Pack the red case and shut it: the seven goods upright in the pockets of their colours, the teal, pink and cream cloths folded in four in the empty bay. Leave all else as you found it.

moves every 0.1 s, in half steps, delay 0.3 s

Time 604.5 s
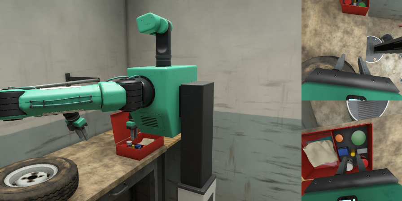C510 R466638641500600500450500414029e547561681 L408607553526591534579500439041e382539444

hold
hold
hold
R504482501500508500500
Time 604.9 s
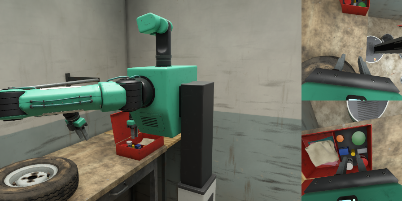C510 R467637641500600500450500414029e547558682 L408607553526591534579500439041e382539444

R505466504500518500497
R507450508500528500500
R508438509500534497500
R511432509500536497500
R511434509500536497500
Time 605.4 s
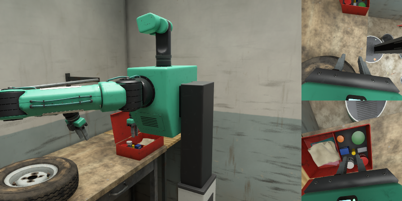C510 R467633641500600500444500417026e549557682 L408607553526591534579500439041e382539444

R508434512500536497500
R506436512500536497500
R503440515500536497500
R499446520499536494500
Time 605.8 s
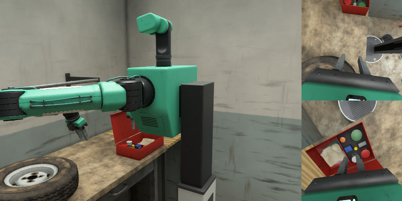C510 R469619644502600499424501435026e552552683 L408607553526591534579500439041e382539444

R494452523499534492500
R491454527498534490500
R491456527500534490500
R491456527500536490500
